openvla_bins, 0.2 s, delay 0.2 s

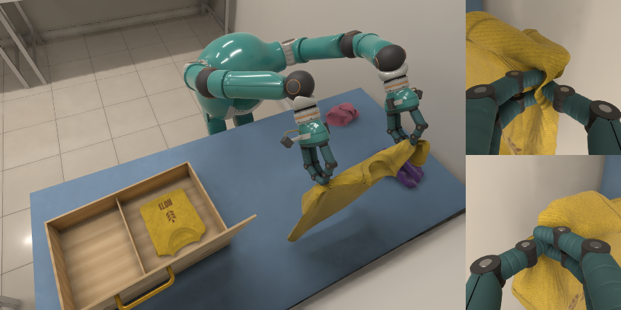R 225 59 657, 29 95 9, -32 1 95, 0, tips 0 -2 142, 12 -2 142, -12 7 146. L 494 -38 743, 30 95 9, 30 -1 -95, 0, tips 0 6 142, 12 -8 144, -12 -8 144. Base. Camera 1030, 5 -57 -82

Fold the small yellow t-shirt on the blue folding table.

126 130 137 132 127 129 0 128 128 128 128 128 128 128 128 128 126 130 136 133 126 130 0 128 128 128 128 128 128 128 128 128 128 128 128
